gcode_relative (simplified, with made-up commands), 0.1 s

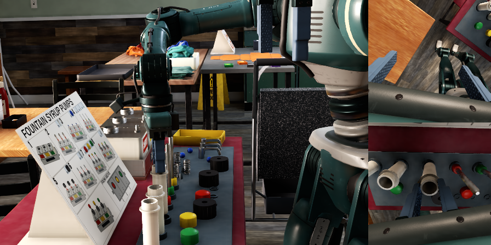R 433 -36 132, 0 0 -100, -11 -99 0, 29. L 321 341 409, 0 0 -100, 0 -100 0, 110. Base. Camera 679 1116 499, -25 -94 -23, -96 26 -3

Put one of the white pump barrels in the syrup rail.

T1 G91 G1 X1.3 Y-15.5 Z14.7 A0.0 B-0.1 C-2.0 S0.0
